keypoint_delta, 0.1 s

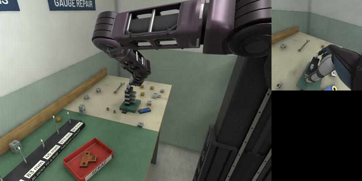R -24 371 737, -44 88 14, 31 0 95, 52, tips 12 -5 104, 13 83 105, 5 37 62, -8 35 53, -18 33 48. Base. Camera 1344, 1 47 88, 100 -2 0

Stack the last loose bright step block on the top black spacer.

R532491497501499504499500495t500500500i500500500m500500500r500499501l500500502 B500500500
